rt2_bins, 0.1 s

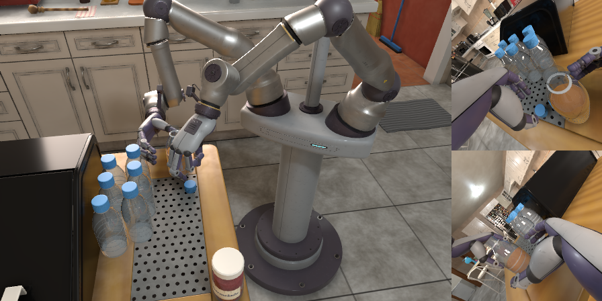R 475 -295 892, 32 94 -9, 95 -32 0, 90, tips 16 -2 137, 27 105 138, 5 105 138, -17 105 134. L 542 -182 900, 0 0 -100, -98 21 0, 48, tips 17 -19 137, 25 -84 138, 6 -83 138, -11 -31 88. Camera 1101 208 1491, -70 -35 -62, -44 90 -1

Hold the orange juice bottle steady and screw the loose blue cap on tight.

0 132 138 128 128 128 128 38 128 128 128 128 128 128 128 128 128 128 128 128 129 127 119 128 128 128 139 128 128 128 128 128 128 128 128 128 128 128 128
